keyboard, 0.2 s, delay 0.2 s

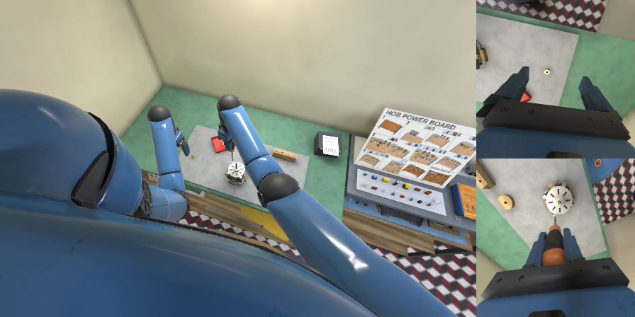R -28 684 455, 0 100 -1, -60 0 -80, 30. L -277 748 473, 0 100 0, -94 0 33, 94. Base. Head 25 60. Camera 912, 0 87 49, 100 0 0

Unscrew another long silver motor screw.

R> w1 e25 x6
